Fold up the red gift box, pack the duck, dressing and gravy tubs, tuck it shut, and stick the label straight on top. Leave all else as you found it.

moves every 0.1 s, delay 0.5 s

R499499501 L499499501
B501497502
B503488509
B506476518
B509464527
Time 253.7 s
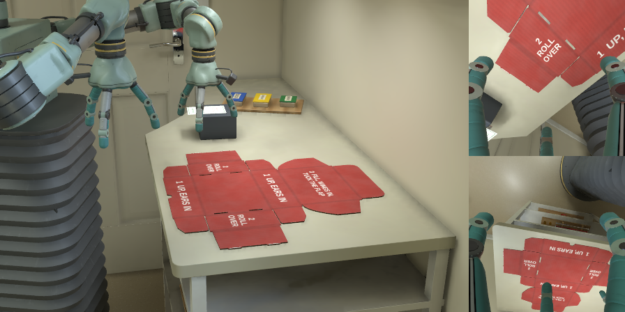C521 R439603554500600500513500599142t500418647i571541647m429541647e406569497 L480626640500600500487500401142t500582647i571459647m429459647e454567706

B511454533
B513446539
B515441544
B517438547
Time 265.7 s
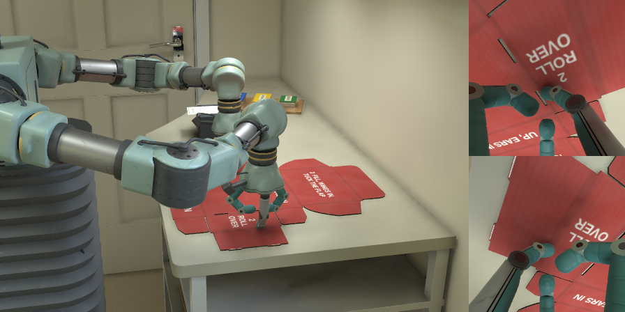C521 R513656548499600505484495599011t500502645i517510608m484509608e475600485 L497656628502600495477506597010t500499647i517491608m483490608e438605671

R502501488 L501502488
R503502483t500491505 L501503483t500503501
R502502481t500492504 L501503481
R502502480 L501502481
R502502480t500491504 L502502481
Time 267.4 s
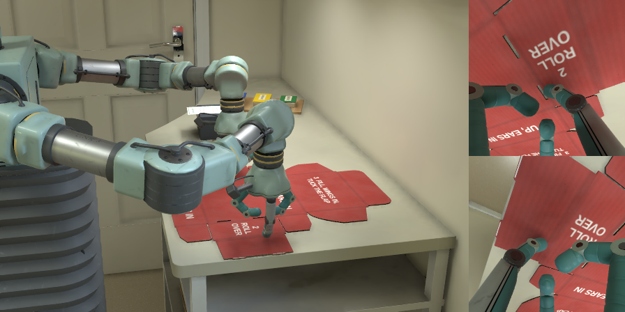C521 R516651540499599512485488598016t500491650i517510608m484509608e473599477 L499651622504599488476512596011t500502649i517491608m483490608e439605670

R525490491518503502500 L520488525483497494500
R526491489518503502500 L522489524483497495500
R524492490516503501500 L521490520484497495500
R520493492514503501500 L517492517487498496500
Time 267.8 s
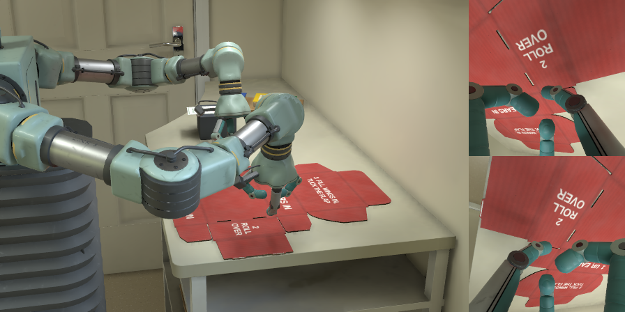C521 R520643546497593536490464593010t500500647i517510608m484509608e472601476 L501644634511593465474536589010t500500647i517491608m483490608e431607679

R512495495509502500500 L511494511492498497500
L504496506496499498500
hold
R498498500500500500500
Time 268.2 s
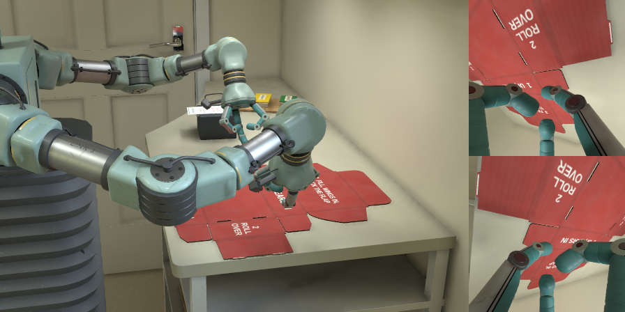C521 R528640543496585553494447585010t500500647i517510608m484509608e471603476 L508640641517585449474553580010t500500647i517491608m483490608e430607679

hold
hold
hold
L499499499
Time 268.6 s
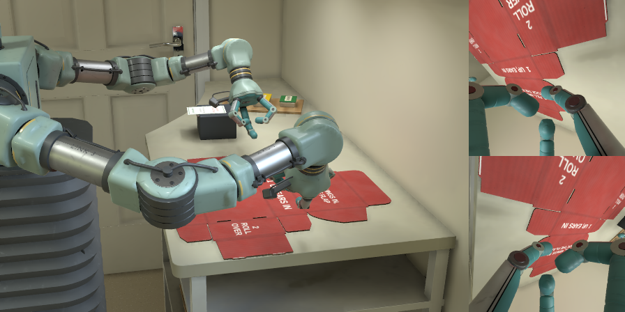C521 R533639542497579561495438579010t500500647i517510608m484509608e471604476 L512639645521578441474562574010t500500647i517491608m483490608e431607679

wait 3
R499511499 L499511498
R500524499 L500524497
R500538499 L500538497
R500541501 L500541497
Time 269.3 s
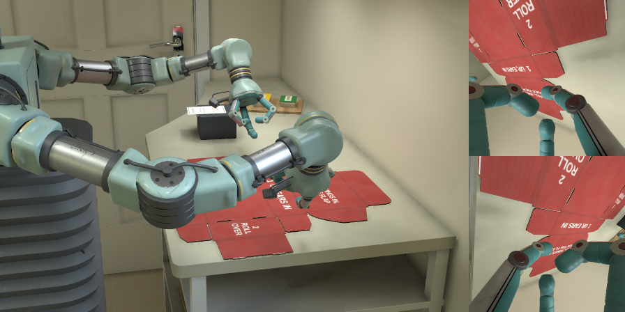C521 R533639542497579561496439579010t500500647i517510608m484509608e471604476 L512639644521578442474562574010t500500647i517491608m483490608e431607679

R499538501 L499537497
R498528503 L498528497
R497515506 L499515493
R495505510 L500506489
R496500509 L501500490
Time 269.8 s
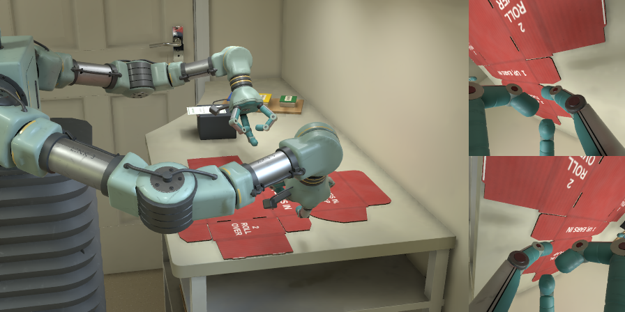C521 R533650542496579561496439579010t500500647i517510608m484509608e470609477 L513650644521578441474562574010t500500647i517491608m483490608e430613677

R497499505t500499500 L500498494
R498496504 L500495496
R498492504 L500492495
R498487505 L500487495
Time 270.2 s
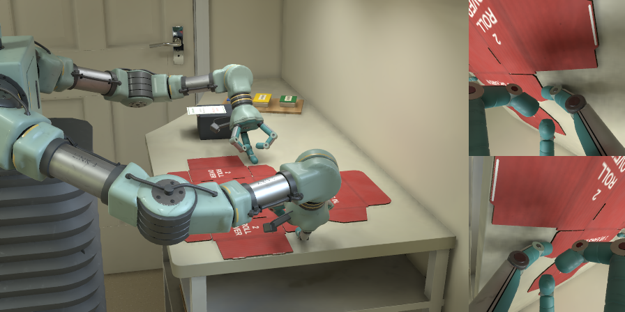C521 R533657543496579561496438579010t500501646i517510608m484509608e470613479 L513657642521578441474562574010t500499646i517491608m483490608e430617675

R497482506e504496506 L499482493e506495496
R496477509t500504498 L499477490500500500500t500496498e508494495
R494474514t500505498 L500475485t500495497
R494474520t500506497 L502474479t500494497
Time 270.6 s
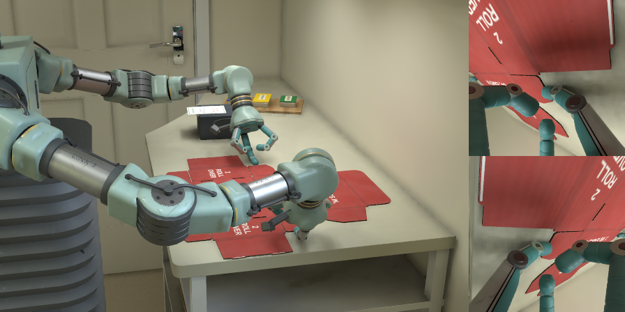C521 R533657544497579561496439579011t500499647i517510608m484509608e470613479 L513657641521579442474562574011t500501647i517491608m483490608e430616675

R492477527t500507497 L504477473t500493496
R491483534t500506497 L506482466t500495498
R491489537 L507489463
R490495540t500498502 L507495460t500502502
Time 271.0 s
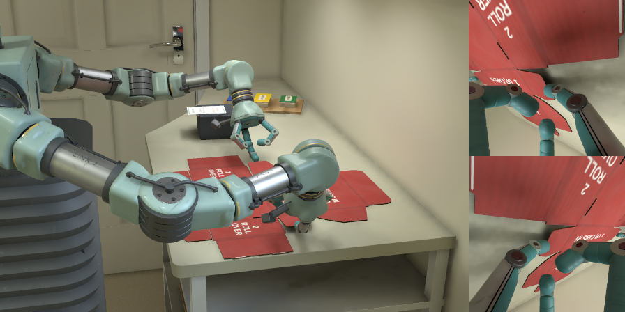C521 R532651546497579561496439579013t500496648i517510608m484509608e470611479 L513651640521579442474561575013t500504649i517491608m483490608e431614675

R490501541 L507502459
R490512544 L508512456
R490521543t500491506 L508521457t500509506
R491531535t500489507 L506531465t500510506
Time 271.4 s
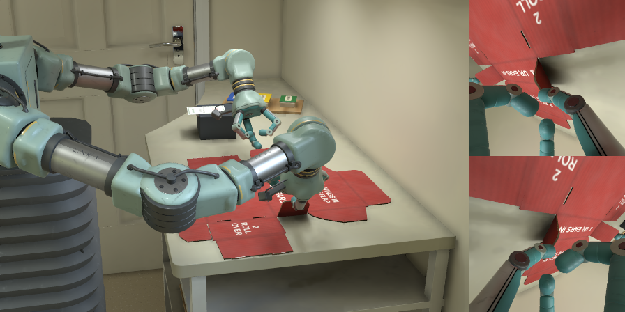C521 R530642556497579561495438579015t500508641i517510608m484509608e473608483 L515642630521579442474562574015t500492642i517491608m483490608e435612672

R493533524t500492505 L503533476t500508505
R495525511t500493504 L500525487t500507504
R497513504 L499512494
L499502499
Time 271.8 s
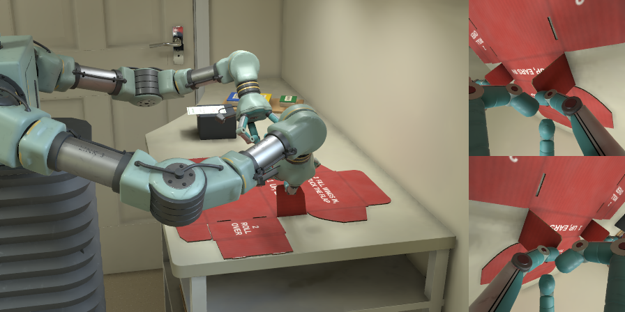C521 R528644568497579561495439579015t500507643i517510608m484509608e474611492 L518644617521579442474562574015t500493643i517491608m483490608e439615664

R499498499 L499498500
R499482496t500495502 L498482504t500504501
R501464490 L497464510
R503448479 L495448521t500502500
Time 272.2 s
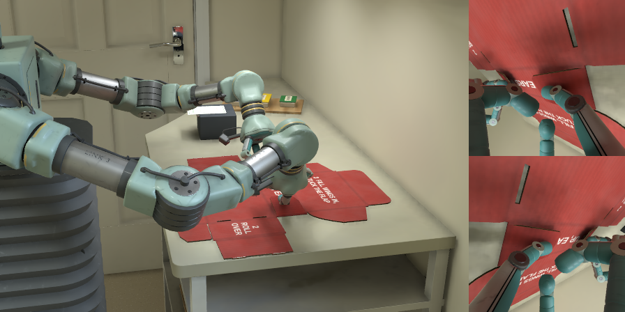C521 R526654576497579561495438579010t500500647i517510608m484509608e473616496 L520654609521579442474562574010t500500647i517491608m483490608e439620660

R502446468500499500500t500501499 L489446530500501500500t500499499
R494457455500498500500t500504498 L477458540500502500500t500497499
R486473445500496500500t500504498 L464473545500504500500t500496499e477489536
R480490438500495500500 L456490549500505500500e467502538
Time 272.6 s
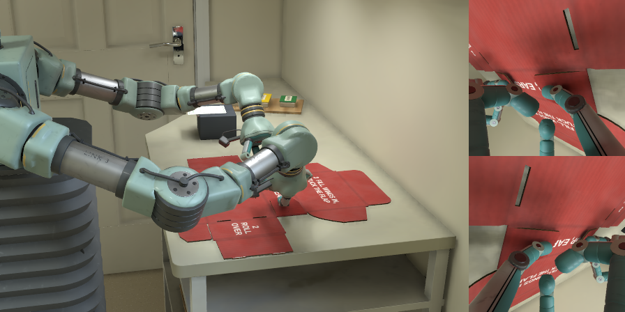C521 R526650575497579561496439579012t500496649i517510608m484509608e474614495 L520650610521579442474562574012t500503648i517491608m483490608e440618661

R478502436500495500500 L454502550500505500500e463505537
R479513437500495501500 L456513550500505501500e462507533
R481521439500495501500 L458522549500505501500
R482526440500495501500 L460527548499505501500
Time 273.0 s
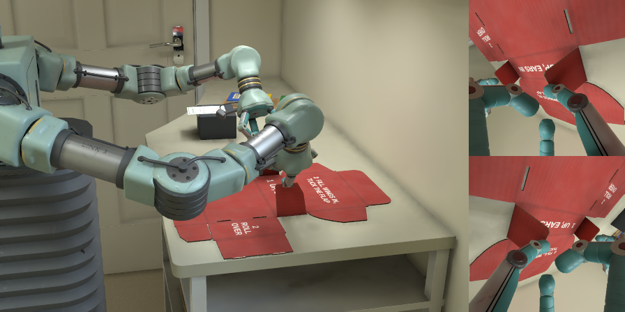C521 R525635561496579561494439579011t500499648i517510608m484509608e473605483 L513635623520579442475561575011t500501647i517491608m483490608e436610672

R483527441500495500500 L461527547500505500500
R484525446500495500500 L464524544500504500500
R487521454500496500500 L469520537500504500500
R491513470 L480513523
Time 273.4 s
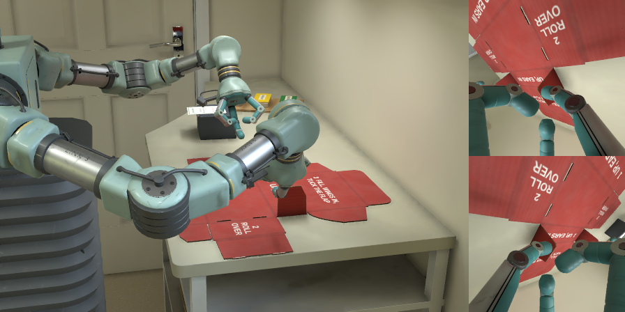C521 R518638539492579561489439578010t500500647i517510608m484509608e465607466 L498638641516579441480561576010t500500647i517491608m483490608e421612685

L490506511
hold
hold
hold
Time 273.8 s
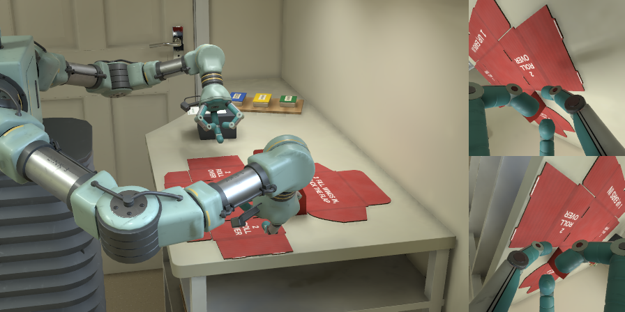C521 R513647520488579560485438577010t500500647i517510608m484509608e456608454 L485647656513579440484562577010t500500647i517491608m483490608e408614693

R499509502 L499509499
R500518504e502513508 L500518499
R500523504 L500524499
R500519504 L501520498
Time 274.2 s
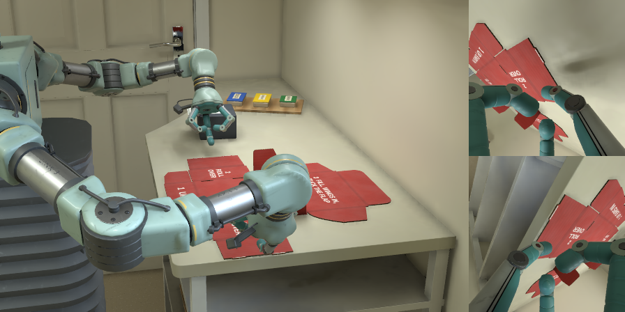C521 R512649516488579560485438577010t500500647i517510608m484509608e454608452 L483649659512579439484562577010t500500647i517491608m483490608e406614694

R498512507 L501512493
R496505511 L501504488
R496500510
L500498494
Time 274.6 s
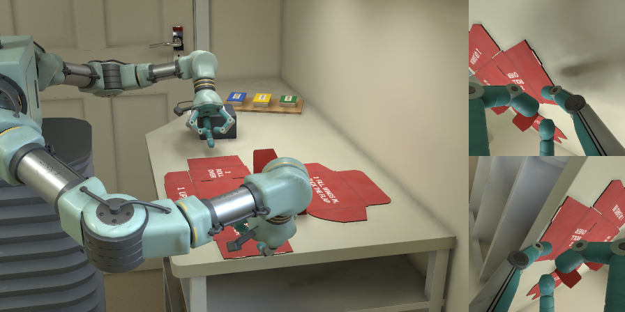C521 R512653517488579560485439577010t500500647i517510608m484509608e455612453 L483653659512579439484562577010t500500647i517491608m483490608e406616694

R498497504 L500497496t500501500
R498494504 L500494497
R498490504 L500490496
R498487504t500502499 L500487496t500498499
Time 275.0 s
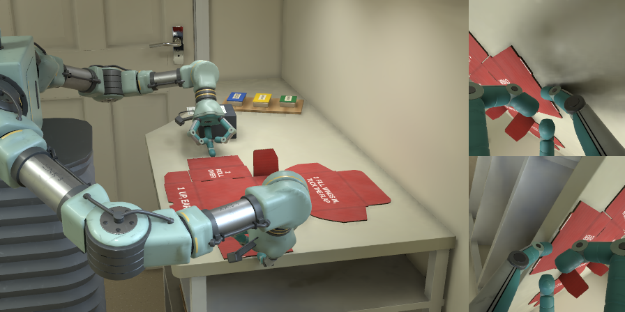C521 R512657520488579560485439577010t500500647i517510608m484509608e455614454 L484657657512579440484562577010t500499647i517491608m483490608e406618693

R497483505t500504498 L499483495
R497481507t500505497 L499482493t500495498
R496480510t500506497 L500480489t500494497
R496480513t500507496 L501480486t500493496
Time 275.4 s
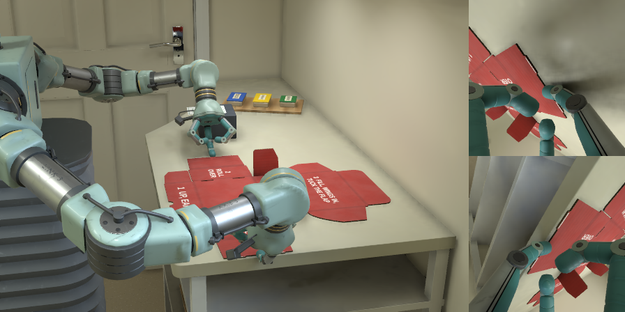C521 R512656520488579560485439578012t500497648i517510608m484509608e455613454 L484656656512579440484561577012t500503648i517491608m483490608e407618693

R495481517501499500500t500507496 L503481482t500492496
R494482521t500508496 L503483479t500492496
R493486524 L504486475t500494497
R493489525 L504489474
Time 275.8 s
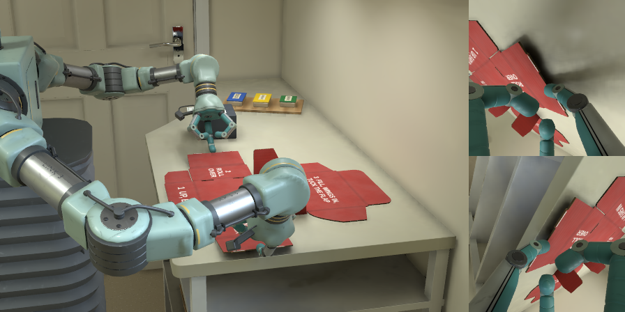C521 R512651521488579560485439578012t500496649i517510608m484509608e456611454 L484651656512579440484561578013t500505649i517491608m483490608e407615693

R493492525 L504492474t500501501
R493494524 L504494475
R494497522 L503497478
R494499519t500496503 L503498480t500505503
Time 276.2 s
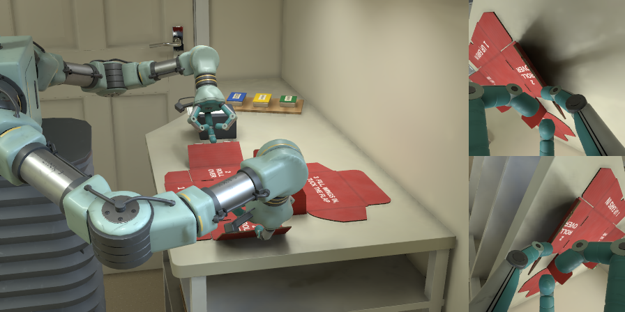C521 R510644527488579560484439578013t500506643i517510608m484509608e457609456 L485644650512579440484561577014t500494643i517491608m483490608e410614692

R496500513t500494504 L501500487t500506504
R498500505 L500499495t500507505
R501496489t500492505 L496496512t500508505
R502491473t500491506 L491491526t500509506
